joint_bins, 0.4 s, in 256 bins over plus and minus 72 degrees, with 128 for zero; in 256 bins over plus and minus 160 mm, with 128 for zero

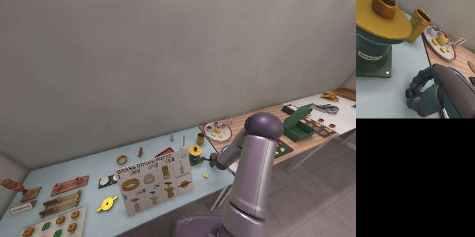R joints 21 51 11 118 8 -27 -17, 506 -67 14, 0 -1 -100, 99 -14 0, 21, tips 16 28 124, 24 64 126, 6 63 124, -10 43 56, -22 42 51. Torso joints 680. Base. Camera 28 158 825, 77 4 -63, 5 -100 0

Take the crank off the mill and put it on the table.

128 124 128 129 129 130 128 110 128 120 128 128 137 128 129 138 129 128 126 133 128 127 130 128 128 128 128
